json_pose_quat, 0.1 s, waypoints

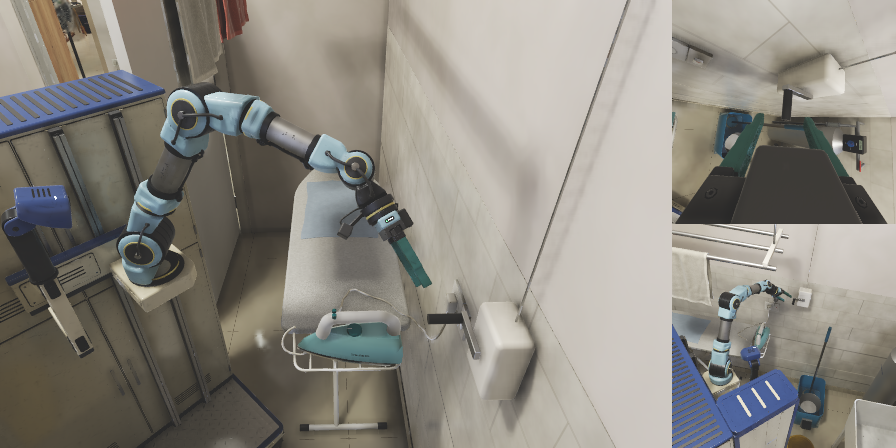R 410 -793 1274, -8 -76 -65, -52 -52 67, 58. Camera -132 -1097 1846, 58 56 -59, 69 -72 -1
{"arm": {"position": [0.410, -0.793, 1.274], "rotation": [0.412, 0.869, -0.263, 0.078], "gripper": 0.058}}

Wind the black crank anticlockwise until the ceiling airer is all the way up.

{"arm": {"position": [0.402, -0.856, 1.224], "rotation": [0.410, 0.870, -0.264, 0.079]}}
